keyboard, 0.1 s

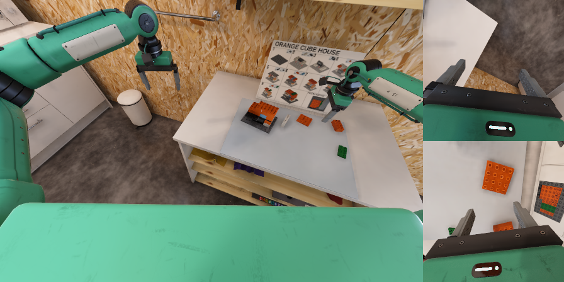R 538 482 493, -1 100 1, 27 0 96, 79. L -192 337 496, 0 100 0, -100 0 1, 110. Base. Camera 573, 0 82 57, 100 0 0

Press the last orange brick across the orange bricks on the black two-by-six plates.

R> d24 f6 s4 q1
